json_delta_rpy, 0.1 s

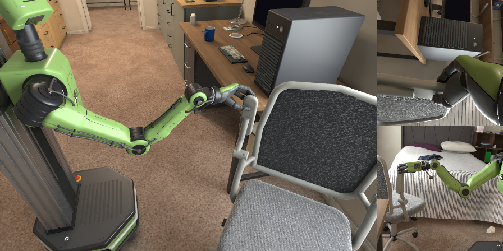R 765 -151 878, 77 -49 -42, 61 75 26, 16, tips 15 29 124, 22 59 126, 5 62 125, -13 65 121. Camera 366 -823 1377, 18 76 -63, 97 -23 1

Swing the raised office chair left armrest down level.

{"arm": {"position": {"x": -5.9, "y": -7.7, "z": 0.1}, "rotation": {"roll": 2.7, "pitch": -1.6, "yaw": -1.5}, "grip": 0.01}}
